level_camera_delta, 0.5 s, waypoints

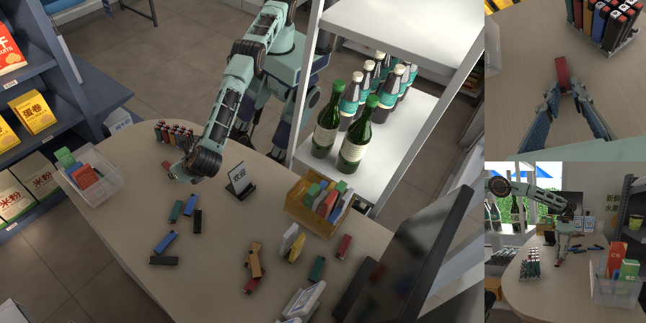R -215 842 643, -44 76 47, 73 0 69, 22. Base. Camera 866, 0 77 63, 100 0 0

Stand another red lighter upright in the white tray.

R517438517488487438491 B500500500
